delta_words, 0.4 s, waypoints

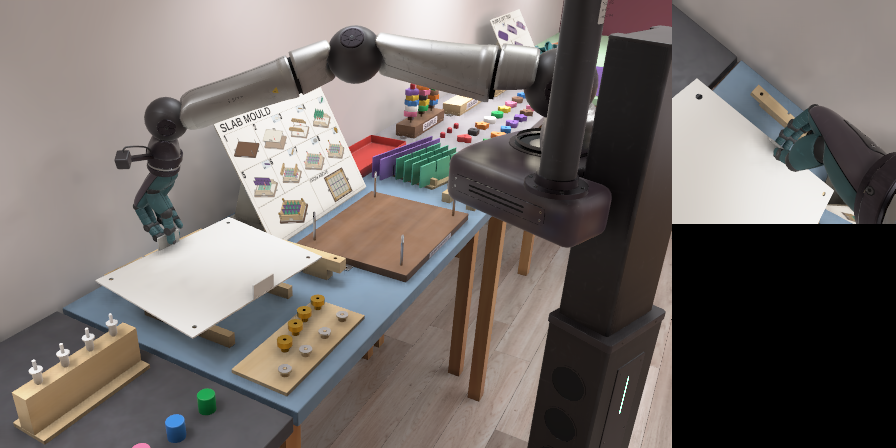R -321 562 1097, 35 92 -20, -79 40 46, 2, tips 16 37 124, 21 54 125, 4 53 125, -12 49 121, -28 49 109. Base. Camera 1524, 0 44 90, 100 -1 0

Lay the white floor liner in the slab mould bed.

R right 57 up 35 away 34 tipnear 1 tipright 1 close 2t500515495i500493497m500495498r500500500l500501500 B500500500
